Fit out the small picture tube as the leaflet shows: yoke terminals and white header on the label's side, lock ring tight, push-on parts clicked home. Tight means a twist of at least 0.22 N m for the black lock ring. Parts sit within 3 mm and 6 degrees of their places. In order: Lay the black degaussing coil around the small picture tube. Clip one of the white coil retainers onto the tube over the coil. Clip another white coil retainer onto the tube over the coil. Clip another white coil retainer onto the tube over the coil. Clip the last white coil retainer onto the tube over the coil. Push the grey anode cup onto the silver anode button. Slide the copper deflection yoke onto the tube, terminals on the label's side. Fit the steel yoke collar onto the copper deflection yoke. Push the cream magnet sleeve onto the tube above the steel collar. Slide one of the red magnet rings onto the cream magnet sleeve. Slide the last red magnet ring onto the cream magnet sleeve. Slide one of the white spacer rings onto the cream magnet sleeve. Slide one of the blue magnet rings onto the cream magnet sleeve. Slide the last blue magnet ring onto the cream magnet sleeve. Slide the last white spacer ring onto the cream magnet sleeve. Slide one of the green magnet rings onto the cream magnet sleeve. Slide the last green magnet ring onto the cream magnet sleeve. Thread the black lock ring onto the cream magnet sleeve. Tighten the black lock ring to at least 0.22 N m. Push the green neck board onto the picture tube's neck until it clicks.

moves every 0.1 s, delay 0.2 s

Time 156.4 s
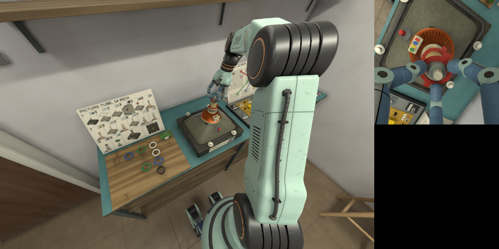C551 R538609389483598490451501587033t500477647i521512647m477512647e542525312

R499503499501500500500
R498501499501500499500
R497500498501500498500
R497501498501500497500
R497501498502500496500
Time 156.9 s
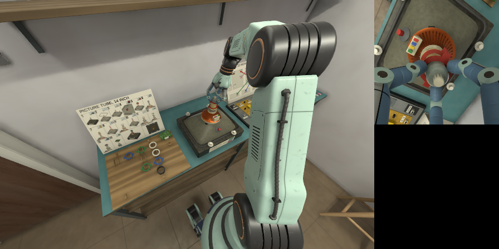C551 R537611389483598491451500587033t500477647i521512647m477512647e542525312

R497502499503500494500
R497504499504500493500
R498505499504500493500
R499510499503500494500
R499515500502500495500
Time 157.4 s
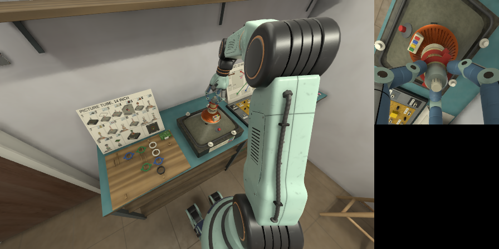C551 R537612389493600495451500587033t500477647i520513647m476512647e539523309

R500516500
R500514500
R500509500
hold
R500501500501500500500
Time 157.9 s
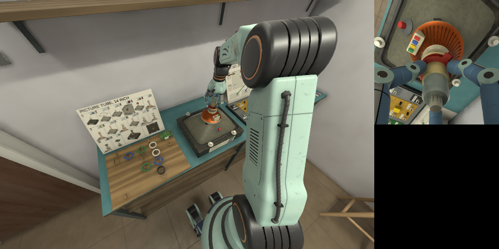C551 R537619388500600498451501587033t500477647i520513647m477512647e538524309

hold
hold
Rt500512495i485491493m517492493
Rt500507497i490494495m512495495
Rt500498499i500499498m503500498
Rt500492500i506503499m496504499
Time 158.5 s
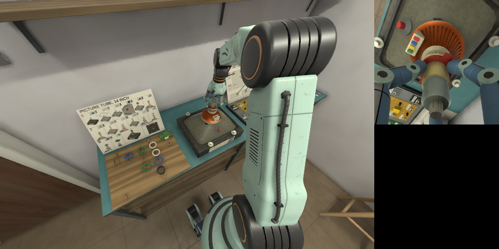C551 R537620388500600499451500587033t500477647i520513647m477512647e538523309

Rt500491501i507504500m495504500
Rt500493501i507504501m495504501
hold
Ri501500500m499501500
R500498500t500500499
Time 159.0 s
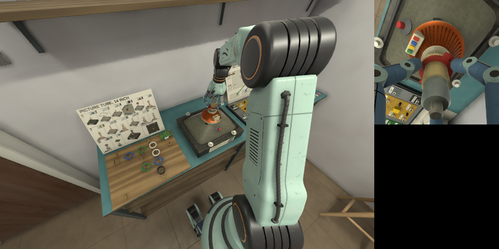C551 R537620388500600499451500587046t500468647i527516646m473515647e538523309

R500486500t500501500
R500473500
R498463500500499500500
R495459498500498500500
R486470493499497500500
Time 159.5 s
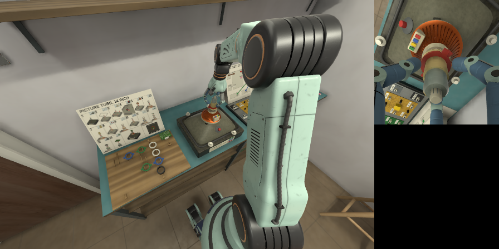C551 R537614388500600499451500587048t500468647i528516646m472516647e538522307

R476484487499496500500
R466501482500495500500
R459513478500495500500
R457522477500495500500
R458525478500494500500
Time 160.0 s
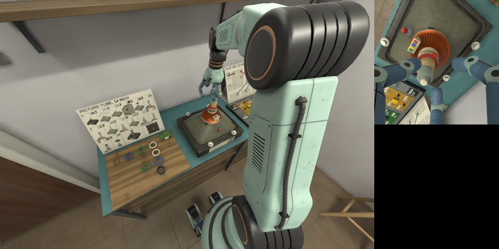C551 R527602383500600499445501584048t500468647i528516646m472516647e535518300

R460527478500494501500
R462528479500494501500
R461528479500494500500
R460528479500494500500
R461528479500494501500
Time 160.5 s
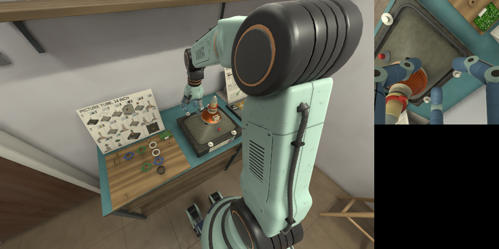C551 R505615372500600500437500577048t500468647i528516646m472516647e529517297

R461528479500494501500
R461529478500494501500
R462528479500494501500
R461528479500494501500
R460528479500494501500
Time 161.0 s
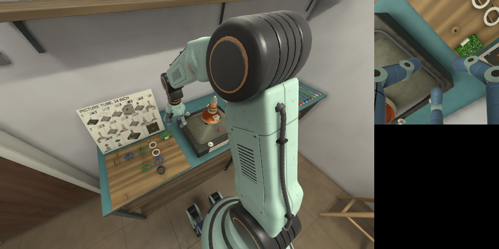C551 R483631360501600500428501570048t500468647i528516646m472516647e520521298

R461529480500494500500
R463531480500494500500
R466534481500495501500
R470536483500495501500
R475539487500494501500
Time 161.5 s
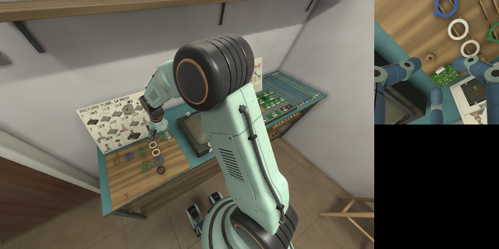C551 R462647349501600500421501561048t500468647i528516646m472516647e507528302

R482538490500495501500
R491529495500497501500
R497519498
R500509500
R501503500
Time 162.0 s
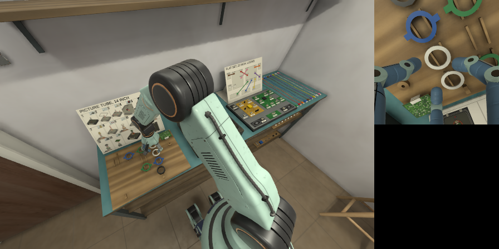C551 R450666343501600500416501554048t500468647i528516646m472516647e495539306

hold
hold
R500510500500499500500
R500519500
R500520500
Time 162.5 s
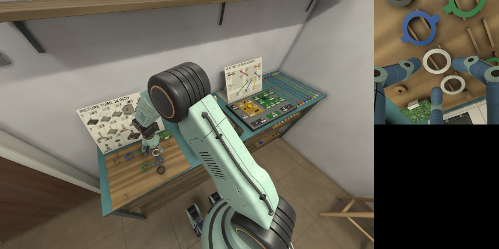C551 R450669343500600500416500554048t500468647i528516646m472516647e494541307

R500514500
R500508500
hold
hold
hold
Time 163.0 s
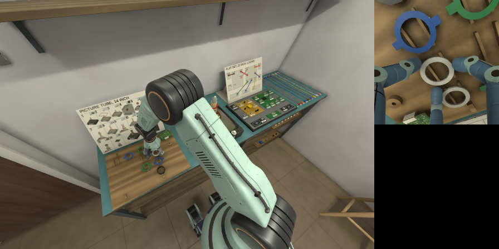C551 R450677343500600500415500553048t500468647i528516646m472516647e491546309

Rt500512500i490494500m511494500
hold
Rt500503500i495498500m505497500
Rt500507497i492496497m508495496
Rt500507497i489495495m510494495
Rt500508497i488494495m512494495
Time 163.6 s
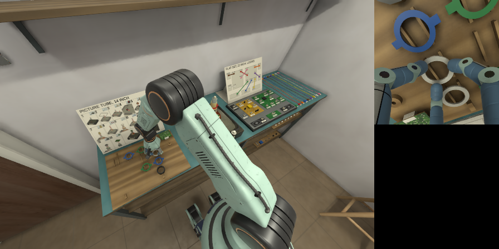C551 R450676343500600500415500553033t500478647i523512647m478513648e491545309

Rt500509497i487493495m513493495
Rt500510496i486493494m514492494
Rt500511495i485492493m515492493
R501501500i484492493m516491493
hold
R500500500
R500493500
R501480500500501500500
R505467503499503501500
R511457506499505501500
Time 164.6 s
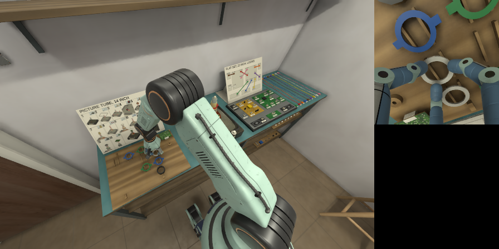C551 R450675343500600500415500553033t500478646i522512647m477513647e492545309

R519453510499505501500
R524453513498506501500
R528457516498506501500
R530460517498506501500
R533461518498506501500
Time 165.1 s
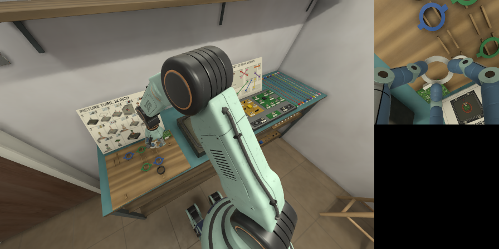C551 R457653347497600498420499560033t500478646i522513647m477513647e504531303

R534464518498506501500
R535464519498506501500
R535465519498506501500
R536466520498506501500
R537467520499506501500
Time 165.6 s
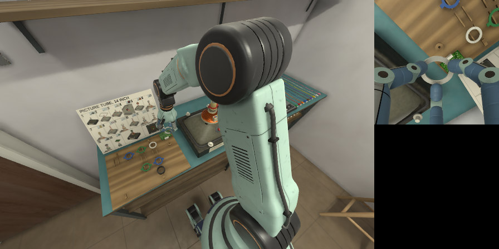C551 R475632356494600496427499569033t500478646i522513647m477513647e518521299

R538469521499506501500
R539470521498506501500
R540472522498506501500
R541473523499506501500
R541475522499506501500
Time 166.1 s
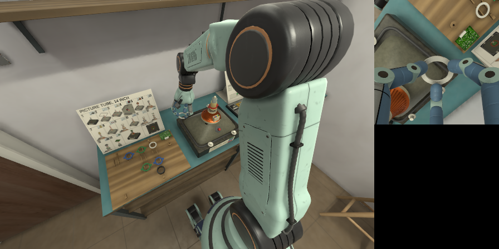C551 R495614367490599493436499577033t500478646i522513647m477513647e528517296

R542477522498506501500
R543479523498506501500
R544481524499506501500
R542485523499506501500
R540490521498505501500
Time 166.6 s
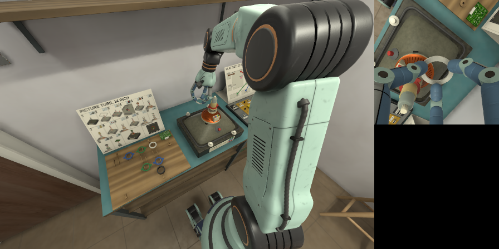C551 R516602378487599492444499583033t500478646i522513647m477513647e535518300

R533500518499504500500
R521514511500503500500
R509520505500502500500
R503519501
R500514500
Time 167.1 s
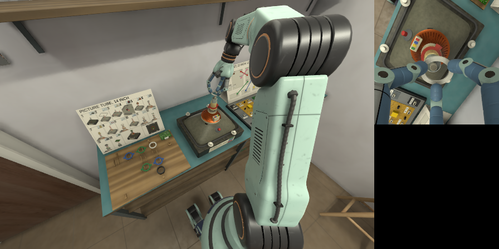C551 R537599388483598491452500588033t500478646i522513647m477513647e541523309

hold
hold
hold
R501507500
R501514500501501501500
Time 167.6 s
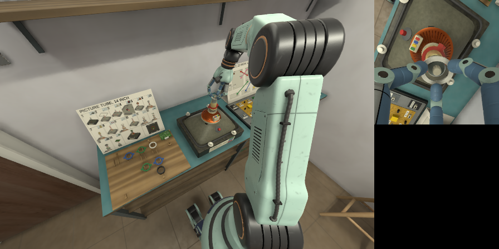C551 R538604389483598491453500588033t500478646i522513647m477513647e542524310

R501515500
R501512499
R501509500
R500506500
R499503499500500499500
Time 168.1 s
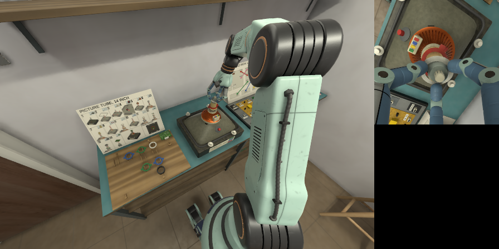C551 R538610389482598492454499589033t500478646i522513647m477513647e542524311

R498501499
R497500498501500498500
R497501498502500497500
R497501498502500496500
R497502499503500494500
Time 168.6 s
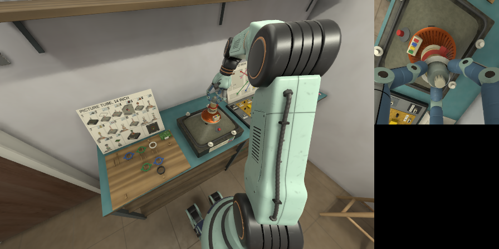C551 R538612388484598493454499589033t500478646i522513647m477513647e541524310

R497503499504500493500
R498505499504500493500
R499509499503500494500
R500513500502500495500
R500514500
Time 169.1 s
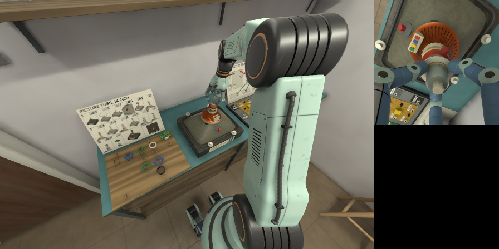C551 R537613388495600499454499589033t500478646i521513647m477512647e539522307

R500512500
R500508500
hold
hold
Rt500511496i485491493
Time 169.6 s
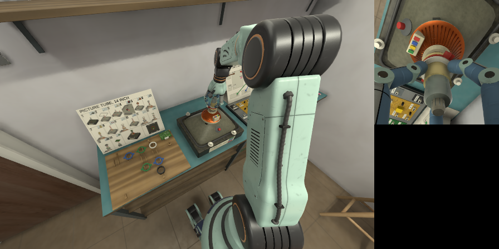C551 R537619388499600500454499589033t500478646i522513647m477512647e538523308

Rt500506497i490494495m512494494
Rt500497499i499499498m502499498
Rt500491500i505503499m496503499
Rt500490501i506503500m495504500
Ri506504500m494504500
Ri503502501
Rm499501500
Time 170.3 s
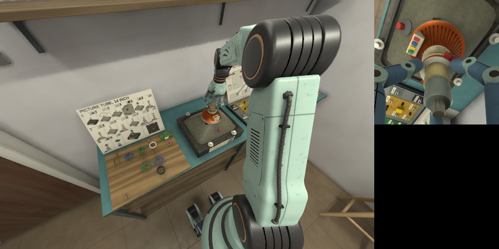C551 R537619388499600500454499589044t500469646i526515646m474515646e538523308

R500497500
R500486500
R500473500500499500500
R499465500500498500500
R495465499500497500500t500501500
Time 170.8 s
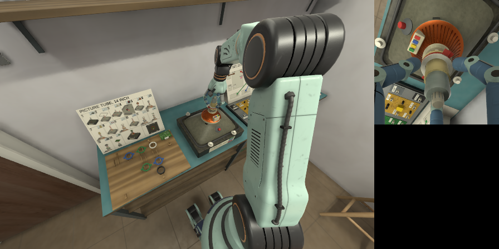C551 R537615388499600500454499589049t500468647i528516647m472516646e538522307

R485479497500495500500
R473494495500492500500
R464511492500490500500
R458521489500488500500
R457526485500488500500
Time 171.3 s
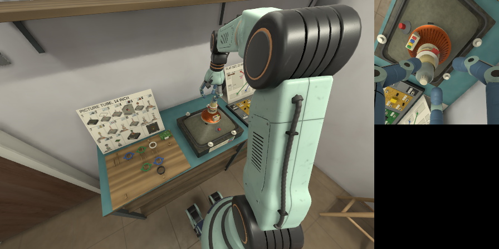C551 R529605387499600501445499583048t500468647i528516647m472516646e536520303

R458527482500488500500
R460527479500487500500
R461527477500487500500
R462527475500487501500
R463527473499487501500
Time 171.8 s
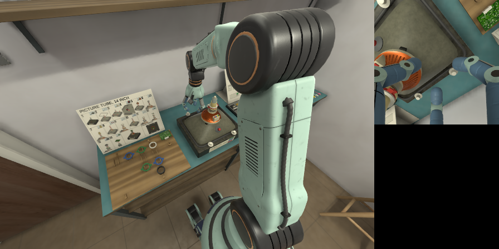C551 R506619377500600501427500568048t500469647i528516647m472516646e529520302

R465528470499487500500
R466528469500488500500
R468527468500488501500
R469527466500487501500
R470527467500487500500
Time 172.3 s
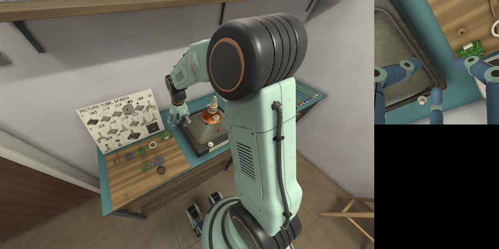C551 R488632364501600500414500551048t500469647i528516647m472516646e521521300

R469527466499487500500
R469527466499488501500
R469527466500488501500
R470528466500487500500
R470528468500487500500
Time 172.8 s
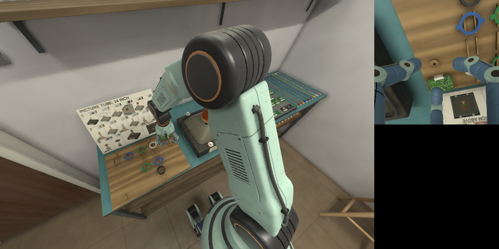C551 R470649344500600500404500527048t500469647i528516647m472516646e512524299

R475531473499488501500
R480533477499489501500
R489527487500493501500
R496518496500497500500
R500509499
